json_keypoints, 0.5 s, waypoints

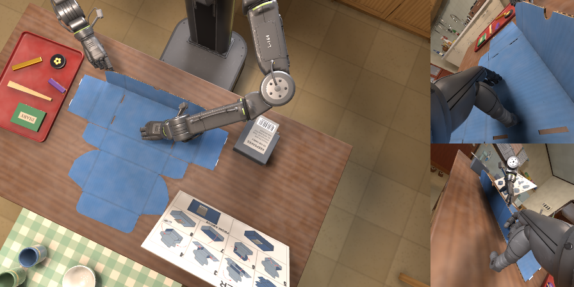R 382 -168 27, 20 28 -94, 55 76 34, 38, tips 13 5 96, 13 74 97, 5 37 63, -8 34 55, -18 33 50. L 523 92 13, 2 -2 -100, -31 95 -2, 81, tips 13 6 103, 18 -89 104, 3 -90 105, -11 -90 102, -24 -88 86. Base. Camera 607 341 1047, -12 -5 -99, -41 91 1
{"right": {"points": [357.6, -201.6, 139.9, 365.6, -190.5, 17.2, 397.4, -146.3, 37.0], "thumb": [12.7, 4.9, 96.3], "index": [13.0, 74.3, 96.8], "middle": [5.1, 36.5, 62.5], "ring": [-8.4, 33.6, 55.4], "little": [-18.1, 33.0, 50.0]}, "left": {"points": [520.5, 93.8, 133.2, 507.1, 139.6, 12.2, 538.1, 44.0, 14.3], "thumb": [13.5, 5.8, 102.6], "index": [17.7, -89.1, 104.2], "middle": [3.3, -89.6, 105.1], "ring": [-10.5, -90.1, 102.1], "little": [-23.7, -88.0, 85.7]}, "base": [0.0, 0.0, 0.000]}

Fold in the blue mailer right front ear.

{"right": {"points": [408.9, -177.6, 155.1, 409.8, -152.5, 34.3, 455.6, -123.9, 54.3], "thumb": [12.7, 4.8, 96.3], "index": [12.6, 74.4, 97.0], "ring": [-8.5, 33.7, 55.3], "little": [-17.7, 32.2, 49.9]}, "left": {"points": [521.1, 92.1, 123.4, 506.2, 140.1, 3.4, 536.5, 44.3, 3.5], "thumb": [11.8, 6.1, 102.5], "index": [17.7, -89.0, 104.3], "middle": [5.2, -92.5, 105.3], "little": [-23.7, -87.9, 85.7]}, "base": [0.0, -0.2, 0.000]}
